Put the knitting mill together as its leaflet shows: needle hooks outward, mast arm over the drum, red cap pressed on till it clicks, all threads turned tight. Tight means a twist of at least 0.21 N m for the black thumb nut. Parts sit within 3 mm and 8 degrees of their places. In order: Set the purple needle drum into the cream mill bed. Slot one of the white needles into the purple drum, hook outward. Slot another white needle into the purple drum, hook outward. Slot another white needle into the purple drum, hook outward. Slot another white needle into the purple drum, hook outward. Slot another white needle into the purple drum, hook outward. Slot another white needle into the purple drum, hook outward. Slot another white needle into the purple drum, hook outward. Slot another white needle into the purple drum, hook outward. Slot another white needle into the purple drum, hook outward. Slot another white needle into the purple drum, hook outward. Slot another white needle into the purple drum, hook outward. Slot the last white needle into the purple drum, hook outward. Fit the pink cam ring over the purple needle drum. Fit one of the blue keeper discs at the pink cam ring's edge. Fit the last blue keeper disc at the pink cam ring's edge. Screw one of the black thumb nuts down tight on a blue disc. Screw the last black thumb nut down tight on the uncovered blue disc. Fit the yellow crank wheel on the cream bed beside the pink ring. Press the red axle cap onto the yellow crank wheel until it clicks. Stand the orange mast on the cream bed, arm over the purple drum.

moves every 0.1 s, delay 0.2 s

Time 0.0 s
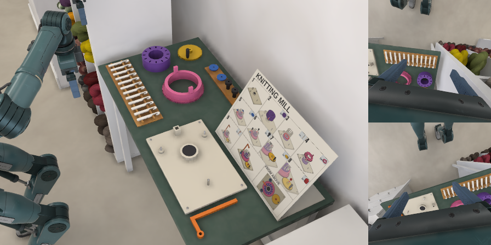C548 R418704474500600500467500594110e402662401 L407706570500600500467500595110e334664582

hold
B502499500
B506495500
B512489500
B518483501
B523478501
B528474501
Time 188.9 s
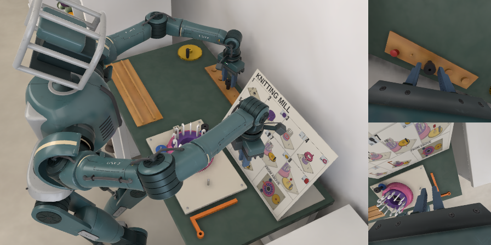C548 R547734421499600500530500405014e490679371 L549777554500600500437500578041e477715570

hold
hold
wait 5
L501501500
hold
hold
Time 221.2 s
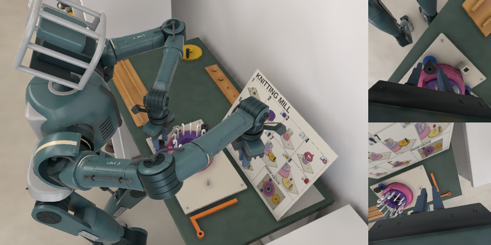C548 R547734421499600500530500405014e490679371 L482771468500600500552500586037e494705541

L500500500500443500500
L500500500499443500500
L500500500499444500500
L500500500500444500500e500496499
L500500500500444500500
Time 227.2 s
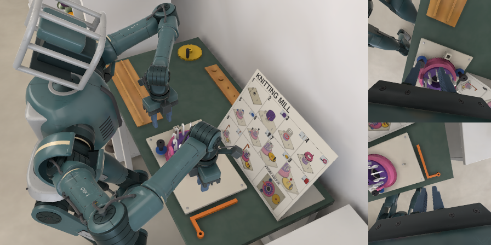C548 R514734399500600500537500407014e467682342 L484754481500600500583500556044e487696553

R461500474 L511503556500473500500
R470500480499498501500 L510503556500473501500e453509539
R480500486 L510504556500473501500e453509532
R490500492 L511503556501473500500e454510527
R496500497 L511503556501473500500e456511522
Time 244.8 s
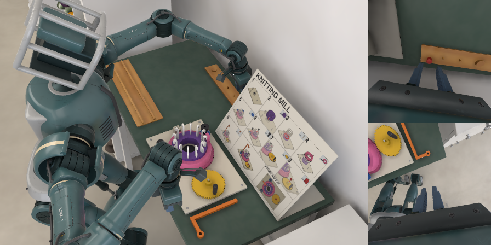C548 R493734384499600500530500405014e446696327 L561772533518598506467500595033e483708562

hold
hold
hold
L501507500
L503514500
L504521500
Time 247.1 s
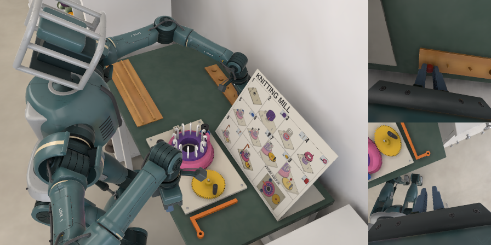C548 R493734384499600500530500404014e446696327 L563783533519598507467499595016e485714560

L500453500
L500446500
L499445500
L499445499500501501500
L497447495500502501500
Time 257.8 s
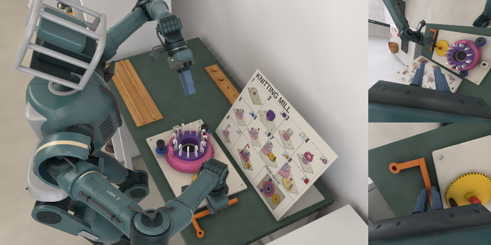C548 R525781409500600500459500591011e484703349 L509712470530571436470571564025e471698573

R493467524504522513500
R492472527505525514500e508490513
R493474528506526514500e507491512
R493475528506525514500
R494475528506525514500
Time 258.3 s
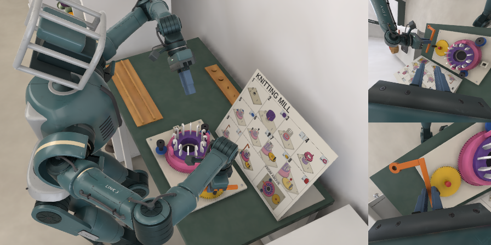C548 R522761420482598511496488599011e487695355 L509712470530571436470571564025e471698573

R494475528505525514500
R494474528505525514500
R494474528506526514500
R495474528506526514500e500494503
R495474528506526515500e499493502
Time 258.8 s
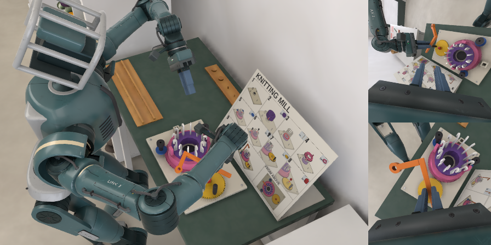C548 R519749434468590529539484591011e489694359 L509712470530571436470571564025e471698573

R496474529505525514500
R496474529505525514500
R496476527505524513500
R497480521505520511500
R499485515504514508500
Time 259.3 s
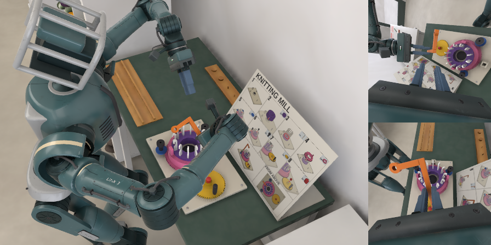C548 R516734450466576555581494558011e488690360 L509712470530571436470571564025e471698573

R500492508502507504500
hold
hold
hold
hold
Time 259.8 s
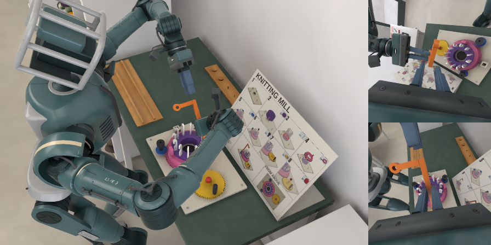C548 R516729456470571564590500543011e488689359 L509712470530571436470571564025e471698573

L502505496
L505511492
L507516488
L507517488
L506514489500500501500e508502493
L505511492500499501474e506500494
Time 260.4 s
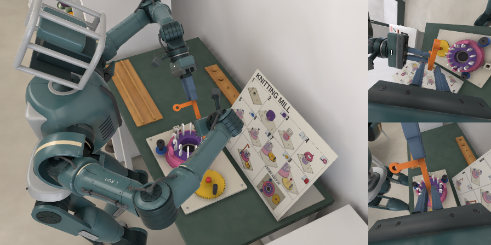C548 R516729456470571564590500543011e488689359 L511717467530571436470571564025e474699571

L503506495e503499497
hold
hold
hold
hold
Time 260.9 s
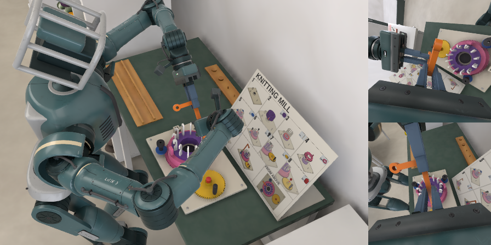C548 R516729456470571564590500543011e488689359 L512721464530571436469570564012e476699569

R500500500500500500515
hold
hold
hold
R500499499
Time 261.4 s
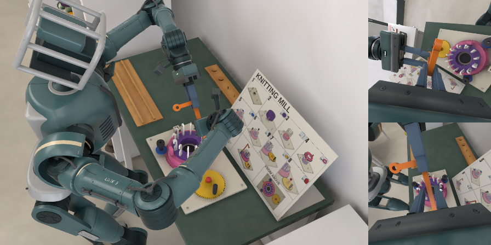C548 R516729456470571564590500543026e488689359 L512721464530571436469570564011e476699569

R503494493
R507488485499500499500 L500500501
R513491470492500497500e492488495 L499498504501495503500
R518498458485500493500e490483496 L497497507503489506500
R522506450480500490500e490483497 L494497512504481510500
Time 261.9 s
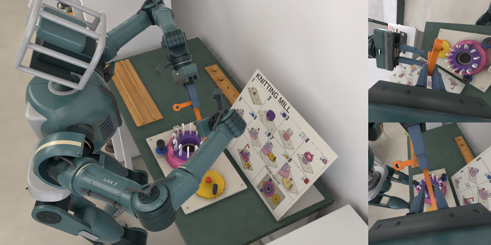C548 R518726451470572563590500543026e487689358 L512721464530571436468570564011e476699569

R523511447477500489500e492485499 L492498516505475513500
R523513446475500489500e493486500 L492498518505473515500
R524513446474500488500e494487501 L491498518506472516500
R523513449476500489500e495489502 L491499518506472516500
R520511454478500490500 L490498518506472515500
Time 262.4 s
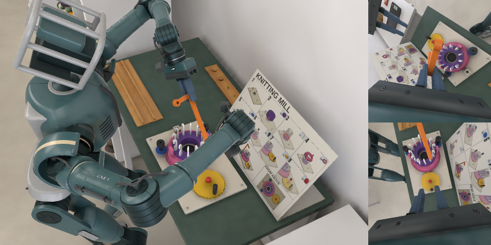C548 R529730425485594530590500543026e482681356 L509719471534583455432555549011e475691568

R515507464483500492500 L489498518505472515500
R510504476488500495500 L489498518505472515500
R506503488494500497500 L489498517506472515500
L488498517506472515500
L488498517506473515500
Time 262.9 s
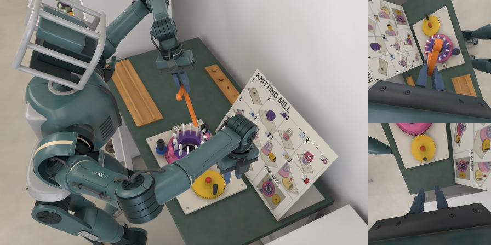C548 R538734406499600501591501542026e480677356 L504718481526595481405528510011e474682564

L488500517505473515500e497490496
L489511515505474514500
L490523512504478512500
R500500500 L494535508503487507500
L498541503
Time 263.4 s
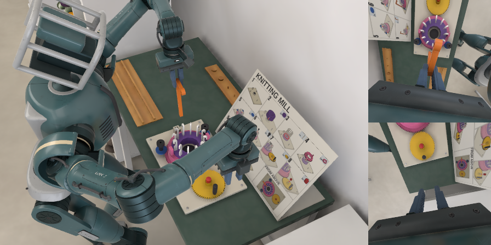C548 R538734406500600500591500543026e480677357 L497721489504600498407504464011e474677561

L499536501
L500525500
L500512500
hold
hold
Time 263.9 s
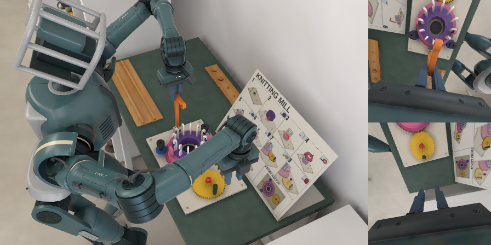C548 R538734406500600500590500543026e480677357 L496738491501600500409501458011e476685563

L500500499500500501500
hold
hold
hold
L500502500
L500505499499499500500
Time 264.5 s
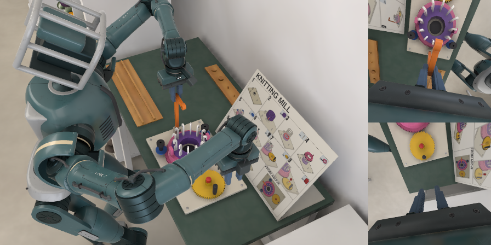C548 R538734405500600500591500543026e480677357 L496738491500600500409500458011e477685563

L500506499
L500506500e500500499
L500505500e499498500
L500504500500500500500
L500503499
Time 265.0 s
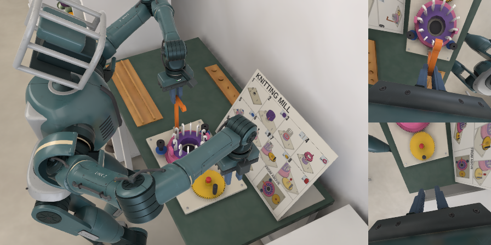C548 R538734406500600500591500543026e480677357 L496741490500600500410499457011e477685563

hold
hold
hold
L500506500
L500511500
L500514500
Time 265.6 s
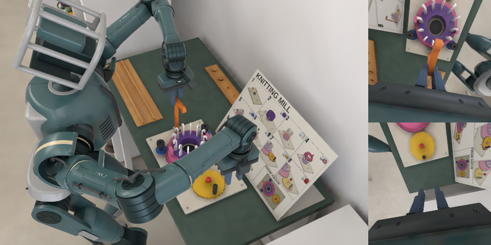C548 R538734406500600500591500543026e480677357 L496741490500600500410500457011e477685563

L500513500
L500508500
hold
hold
L500500499500500500514
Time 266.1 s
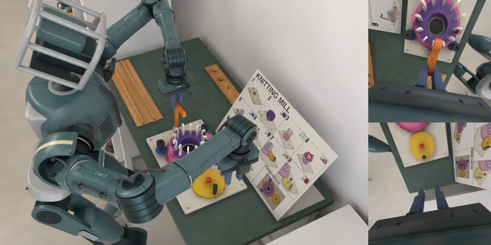C548 R538734406500600500590500543026e480677357 L496747490499600500410499457011e478688563

hold
L500500500
hold
L500498500
L500489500
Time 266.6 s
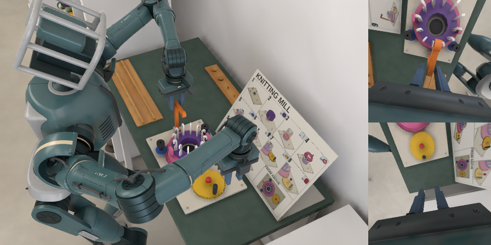C548 R538734405500600500591500543026e480677357 L496747490499600500410499457025e478688563

L500477501
L497468509
L494466519
L490476535
L486488547e462508536
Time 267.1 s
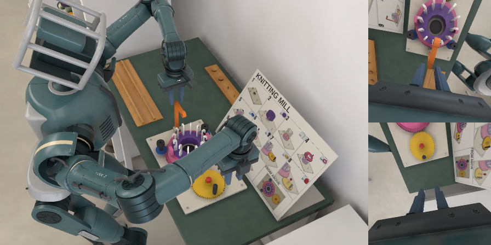C548 R538734405500600500591500543026e480677357 L496739492500600500410500457025e476685564

L485495552e457514537
L486496548e459516532
L489498537
L492499525
L496500513
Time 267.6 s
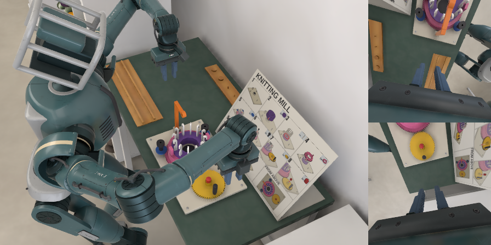C548 R538734406500600500590500543026e480677356 L489731516500600499410499457025e454691583

hold
hold
hold
hold
hold
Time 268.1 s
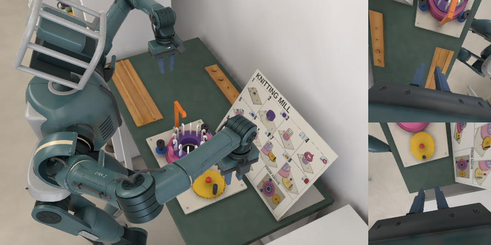C548 R538734405500600500591500543026e480677356 L487731521500600500410499457025e451693584

hold
hold
hold
hold
hold
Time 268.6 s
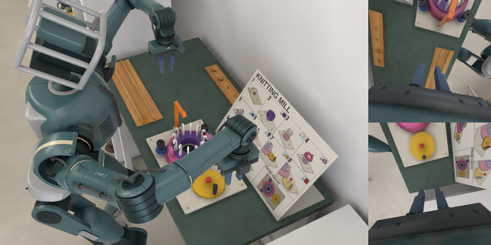C548 R538734405500600500591500543026e480677357 L487731521499600500410499457025e451693584

hold
hold
hold
hold
hold
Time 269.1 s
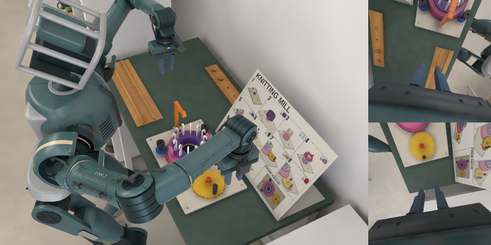C548 R538734406500600500591500543026e480677357 L487731521499600500410499457025e451693584

done
